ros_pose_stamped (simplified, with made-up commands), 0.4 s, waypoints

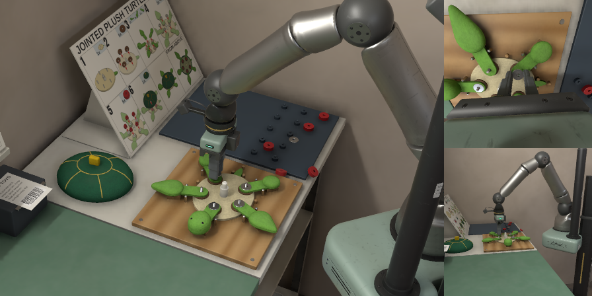R 369 357 39, 0 0 -100, 74 -67 0, 22. Base. Camera -821 904 1104, 72 -34 -61, -38 -92 6
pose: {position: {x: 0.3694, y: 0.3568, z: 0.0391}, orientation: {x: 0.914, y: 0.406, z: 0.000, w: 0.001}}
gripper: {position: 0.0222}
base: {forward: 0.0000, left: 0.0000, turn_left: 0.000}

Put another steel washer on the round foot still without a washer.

pose: {position: {x: 0.3692, y: 0.3571, z: 0.0341}, orientation: {x: 0.914, y: 0.406, z: 0.001, w: 0.001}}
gripper: {position: 0.0000}
base: {forward: 0.0000, left: 0.0001, turn_left: 0.000}
